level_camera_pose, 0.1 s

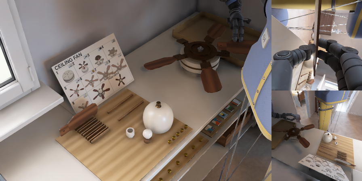R 527 955 1473, -11 31 -94, -3 -95 -31, 0, tips 0 -11 175, 15 9 178, -15 9 177. Base. Camera 1996, -2 66 75, 100 3 0
R632739618489531406497405469000t500500500i500500500m500500500 B500500500

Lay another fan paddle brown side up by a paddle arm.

R635739620489529405497404471000t500537476i500469482m500470483
